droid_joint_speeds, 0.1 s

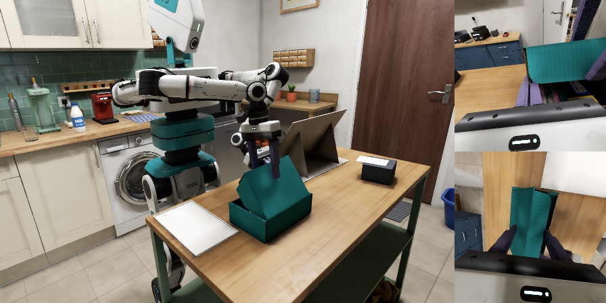R joints 99 2 -103 65 -85 77 148, 562 23 161, 17 1 -98, -98 -8 -17, 74. L joints 101 9 -147 114 -164 85 149, 560 135 103, 92 10 -37, 11 -99 2, 2. Torso joints 400. Base. Camera 1118 -525 504, -77 55 -32, 59 80 -4

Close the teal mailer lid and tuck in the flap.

[0.00, -0.01, 0.00, -0.01, 0.00, 0.00, 0.00, 0.61, 0.00, 0.01, 0.00, 0.00, -0.01, 0.00, 0.01, 1.00, 0.000, 0.000, 0.000, 0.00]
